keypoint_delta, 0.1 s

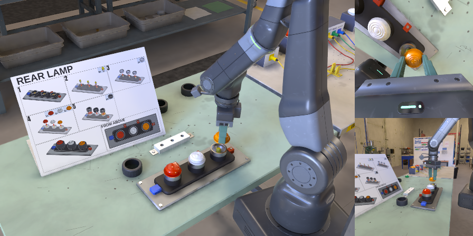R 154 741 915, 1 100 1, 11 -1 99, 40. Base. Camera 1700, 1 60 80, 100 -2 0

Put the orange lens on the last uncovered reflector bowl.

R492510486500500503499501492
